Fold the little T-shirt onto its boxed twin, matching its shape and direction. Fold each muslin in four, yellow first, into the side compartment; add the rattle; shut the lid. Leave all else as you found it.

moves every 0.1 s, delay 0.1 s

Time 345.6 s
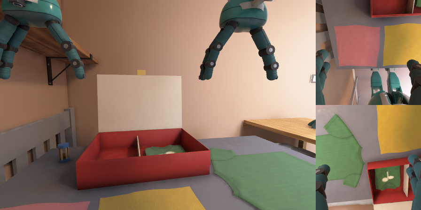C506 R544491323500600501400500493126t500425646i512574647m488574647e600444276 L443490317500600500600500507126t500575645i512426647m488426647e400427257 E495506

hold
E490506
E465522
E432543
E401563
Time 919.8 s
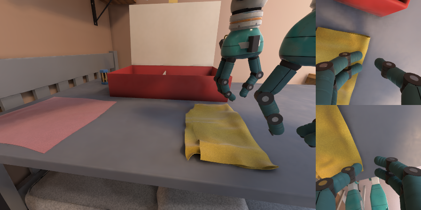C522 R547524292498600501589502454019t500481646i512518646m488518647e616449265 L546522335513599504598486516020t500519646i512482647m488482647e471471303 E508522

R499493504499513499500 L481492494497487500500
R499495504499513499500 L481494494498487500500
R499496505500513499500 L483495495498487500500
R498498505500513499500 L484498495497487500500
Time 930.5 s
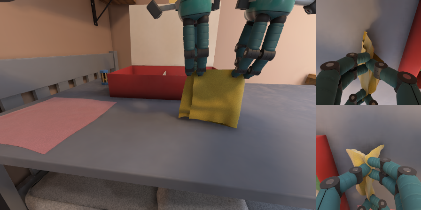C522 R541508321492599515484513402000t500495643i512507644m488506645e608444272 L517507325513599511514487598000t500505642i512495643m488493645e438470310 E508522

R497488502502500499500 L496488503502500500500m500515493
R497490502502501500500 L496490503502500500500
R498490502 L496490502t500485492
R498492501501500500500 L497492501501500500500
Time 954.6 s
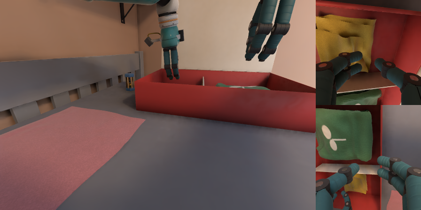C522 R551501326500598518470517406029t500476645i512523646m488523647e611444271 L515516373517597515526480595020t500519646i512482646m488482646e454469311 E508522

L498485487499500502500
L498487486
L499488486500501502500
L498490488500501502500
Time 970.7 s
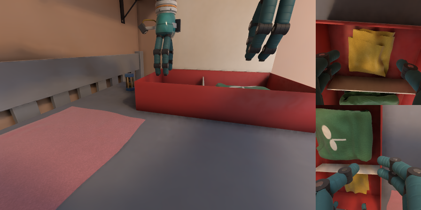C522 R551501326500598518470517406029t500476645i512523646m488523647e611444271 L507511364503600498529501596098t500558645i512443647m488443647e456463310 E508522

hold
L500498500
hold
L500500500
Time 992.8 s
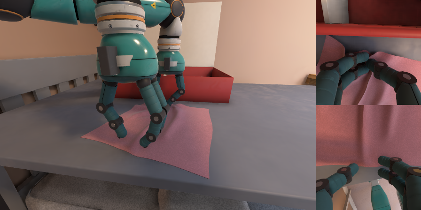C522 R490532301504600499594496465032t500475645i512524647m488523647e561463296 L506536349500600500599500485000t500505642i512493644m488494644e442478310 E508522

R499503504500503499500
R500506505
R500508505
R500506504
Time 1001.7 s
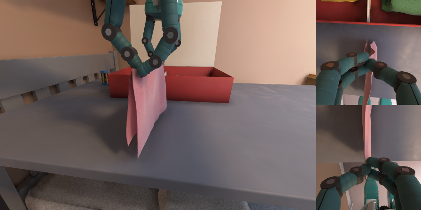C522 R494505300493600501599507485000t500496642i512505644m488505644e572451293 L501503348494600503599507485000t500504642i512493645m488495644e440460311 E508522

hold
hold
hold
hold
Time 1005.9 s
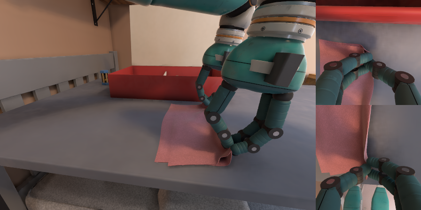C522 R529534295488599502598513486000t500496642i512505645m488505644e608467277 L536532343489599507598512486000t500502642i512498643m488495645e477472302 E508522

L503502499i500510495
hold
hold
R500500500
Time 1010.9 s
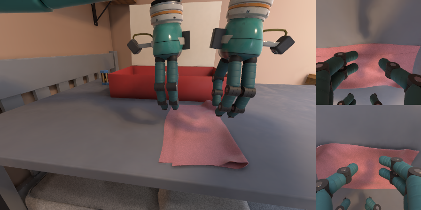C522 R532527318491600501491500400034t500474646i512525647m488525647e603464283 L506526324509600499521499598033t500526646i512475647m488475647e428479310 E508522

R498504507499507500500 L497504495499493500500
R499502503 L498502498
hold
hold
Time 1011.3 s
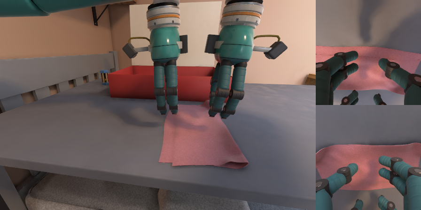C522 R531529319491600501485499401034t500474646i512525647m488525647e601464284 L505527323509600499515499599033t500526646i512475647m488475647e427480310 E508522

R501502501 L502502500499501500500
R501504501 L503504500499502500500
R502506501499500501500 L504506500499502501500
R502506500 L505507499498503500500
R503507501499500501500 L506508499498503500500
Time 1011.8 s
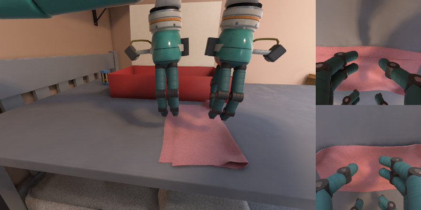C522 R532530320491600500485499401034t500474646i512525647m488525647e602466283 L507529323509600497518501598033t500526646i512475647m488475647e429481310 E508522

R502508501499499501500 L506508500498503500500
R502508501499500501500 L506508500499503500500
R502507501499500501500 L505508499499503500500
R502506501 L504506499499502500500
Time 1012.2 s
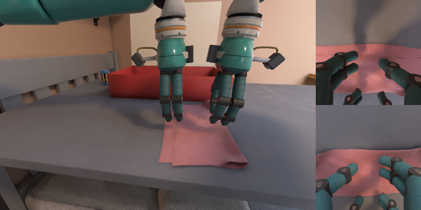C522 R533534320489599499485497401034t500474646i512525647m488525647e602468283 L509532323509599494522504597033t500526646i512475647m488475647e432483310 E508522

R502505500 L503504500499502500500
R501503500499500500500 L502503500
hold
hold
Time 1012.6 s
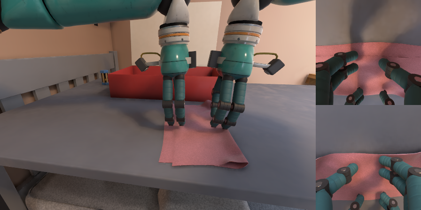C522 R533535320489599497485496401034t500474646i512525647m488525647e602469283 L510534323509599493524505597033t500526646i512475647m488475647e433484310 E508522

hold
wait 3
R500499501
hold
hold
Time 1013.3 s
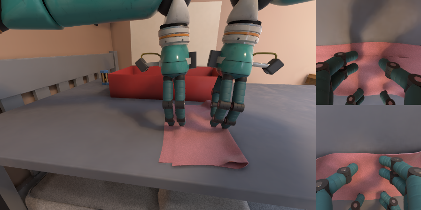C522 R533535321489599497485496401034t500474646i512525647m488525647e602468283 L510534323509599493524505597033t500526646i512475647m488475647e433484310 E508522

hold
R500502499 L500501500500499500500
R501506497500500499500 L500504500501498501500
R501507497 L500506500
R500506498500500499500 L500505500
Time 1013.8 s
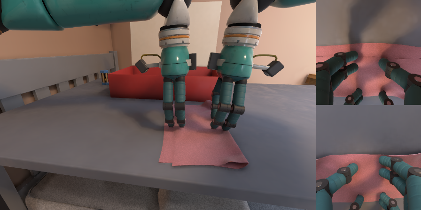C522 R534537320490599497485496401034t500474646i512525647m488525647e602469283 L510536323508600494523504597033t500526646i512475647m488475647e433484310 E508522

R500504499 L500504500
R500505499 L500504499
R500505500 L500504499t500501500
hold
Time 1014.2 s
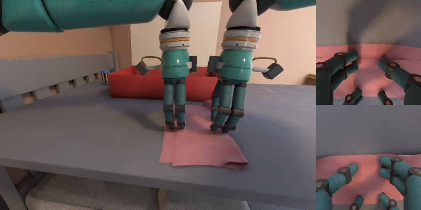C522 R533537319491600498485497401034t500474645i512525647m488525647e602469282 L510535322508600495523503597033t500526645i512475647m488475647e433484309 E508522

R500504499 L500504500
Lt500501501
Rt500502500i500497499m500497499 Lt500499500i500503499m500502499
R500504500t500506498i500494498m500494498 Lt500494499i500507499m500506499
Rt500513496i500489497m500489497 L500504501t500487496i500512497m500511497
R500503500t500519493i500485495m500485495 Lt500479493i500516495m500516495
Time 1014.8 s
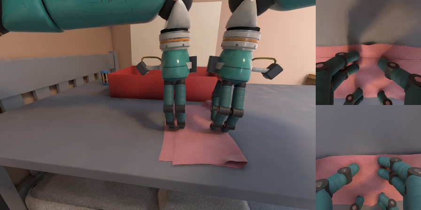C522 R533538320491600498485497401023t500480643i512520645m488520645e602470283 L511536323508600495523503597023t500520644i512481646m488480645e433484310 E508522

R501502501t500518493i500485495m500486495 L500503501t500481493i500515495m500515495
R501502502t500512496i500489497m500490497 Lt500490497i500510498m500510498
R500502501t500505500i500495500m500495500 L501501501t500499501i500504500m500504500
R500503501t500500502i500499501m500499501 L501502501t500503503i500500502m500500502
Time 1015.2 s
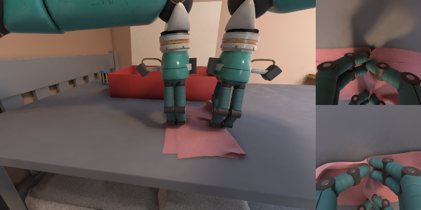C522 R533538320490600497485496401000t500494639i512509642m488509642e602470283 L511537323508600494523504597000t500506639i512493642m488492642e434485310 E508522

R500504501t500499502i500499501m500500502 L500503502t500504503i500498502m500499502
R501505501t500497503i500500502m500501502 L500504502t500507504i500495503m500495503
R501505502i500501502 Lt500509505i500492504m500493503
Rt500497502m500501501 L500504502t500509504i500492503m500493502
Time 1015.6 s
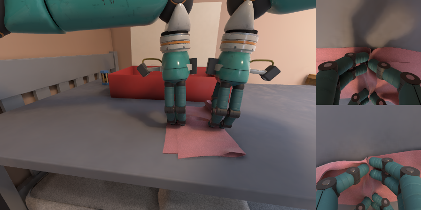C522 R533537320490600497485496401001t500492642i512509643m488510644e601469283 L511536323508600494523504597001t500509642i512492643m488489645e434484309 E508522

R501505502t500499501i500500501m500499500 L500505502t500507504i500493504m500496502
R501504502 L500505502i500493503
R501504502t500503499i500497500m500496499 L500505502t500503502i500497502m500501500
R501504503t500506498i500494499m500493498 L500505502t500495499i500503500m500507498
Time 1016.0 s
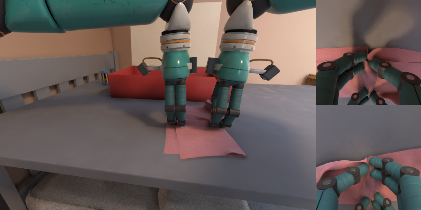C522 R533537320491600497485496401000t500492642i512509644m488510644e601469283 L511536324508600494523504597006t500511643i512489645m488486646e434484309 E508522

Rt500512495i500489497m500489496 L500504502t500489495i500509497m500512495
R501504502t500513493i500488496m500488495 L499504502t500484492i500513495m500515494
R501504502t500514493i500487496m500487495 L500503502t500485492i500512495m500513494
R501504502i500487495 L500502503t500488494i500509497m500511496
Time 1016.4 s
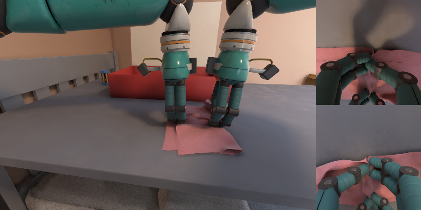C522 R533538322491600497485496401000t500493642i512508644m488508645e601470284 L511537325508600494523504597000t500503641i512497642m488494644e434485310 E508522

R501503502t500515492 L500503502m500511495
R501504502i500487495m500487494 L500503502t500488494i500509497m500512495
R501504502 L500504502
hold
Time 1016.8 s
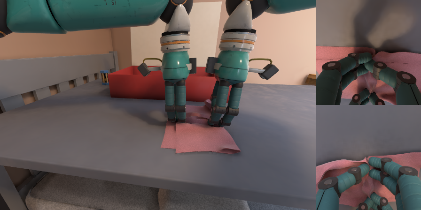C522 R534538322490600497485496401000t500493642i512508644m488508645e601470284 L511537325508600494523504597000t500502641i512497643m488494644e435485310 E508522

Lt500487493i500509496m500513494
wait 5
R501502501 L500502501500499500500
R501499501 L500499501
R501496502501500500500 L499496501501499500500i500510496
R501493501t500515492i500486494 L499492501501499500500
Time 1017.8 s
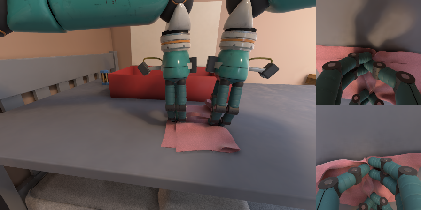C522 R534537323490600498485497401000t500495642i512508645m488505644e601470284 L511536325508600495521503598000t500502641i512498643m488494644e434484310 E508522

R501490500501500500500m500488494 L499490501501498500500
R501489500501500499500 L499489501501498500500m500514494
R501489500501500499500i500486494 L499489501501498500500
R501489500501500500500t500515492 L499489501t500487493i500510495
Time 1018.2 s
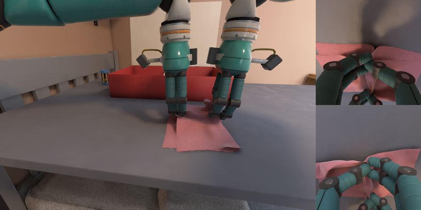C522 R534533323491600499486498401000t500495642i512507645m488505644e602467283 L511531326508600496519502598000t500502641i512498643m488495645e434482310 E508522

R501490500501501500500m500489495 L500490501501499500500
R501491500i500485493 L500491500501498500500t500486492
R500493500501500500500m500493497 L500493500
R500495501 L500495501i500511495
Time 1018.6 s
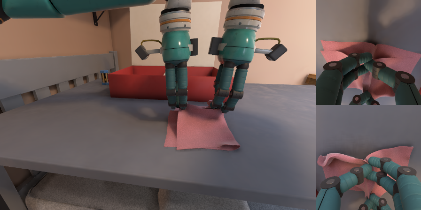C522 R534529323491600501485500401000t500497641i512508646m488501642e602465283 L511527326508600498517501599000t500502642i512498643m488495645e434480311 E508522

R500497501t500513493i500484493m500492497 L500497501
R500499500 L499499500501500500500m500514493
hold
Rt500514492i500483492m500492496 Lt500486492
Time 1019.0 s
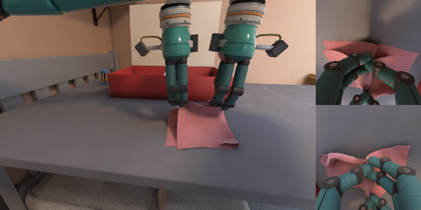C522 R534528323491600501485500401000t500497642i512508646m488500643e602465283 L511527326509600499517500599000t500502642i512498644m488495645e433479311 E508522

hold
hold
L500500500
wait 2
R500503500 L500502500
R500506499 L500505500
R500508499 L500508499499499500500
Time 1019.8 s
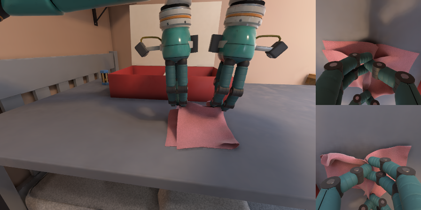C522 R534529323491600501485500401000t500497642i512508646m488500643e602465283 L511528326508600499517500599000t500502642i512498644m488495645e434480311 E508522

R500509499500500499500 L500508499
R500510499 L500509500500499500500
R500510499 L500509500
R500508499 L500507499
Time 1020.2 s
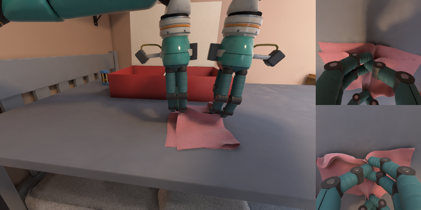C522 R534534322492600501485500401000t500497642i512508646m488500643e602467283 L511532326508600498515500599000t500502642i512498644m488495645e434482310 E508522

R500506499 L500505499
R500504500t500509495i500488494m500496498 L500503500t500491496i500506497m500510496
R501502500t500499501i500496498m500504502 Lt500502501i500498501m500502500
Rt500492504i500502501m500510504 Lt500509503i500492502m500496501
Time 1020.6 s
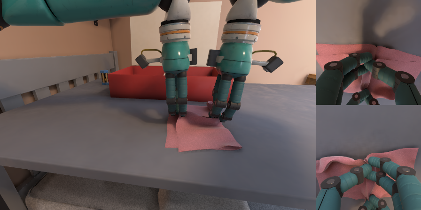C522 R534535322492600501485500401000t500497642i512508646m488501643e602468283 L511533326509600498515500599000t500502642i512497644m488494645e433482310 E508522

Rt500491504i500503501m500510504 Lt500510503i500492502m500495501
Rt500491503i500504501m500510503 Lt500510503m500495501
Rt500494501i500505500m500508501 Lt500507502i500494501m500494501
L500501500t500504501m500496501
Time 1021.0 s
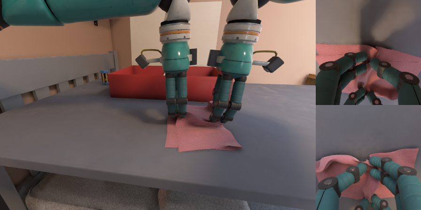C522 R534535322492600501485500401008t500486646i512512647m488512646e602468283 L511533326508600498515500599008t500514646i512489646m488488647e433482310 E508522

Ri500502500m500502500 Lt500501500m500498500
hold
Rt500497500i500503500m500502500 Lt500502499i500497500m500497499
Lm500497500
Rt500498500 Lt500502500
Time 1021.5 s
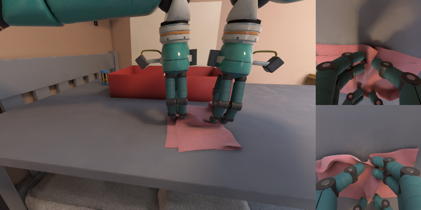C522 R534535322492600501485500401014t500484646i512515647m488514646e602468283 L511533326508600498515500599013t500516645i512485646m488485646e433482310 E508522

hold
Rt500497500i500503500m500503500 Lt500503500i500497500m500497500
R501500500 Lt500503500
Rt500498500 L500501500
hold
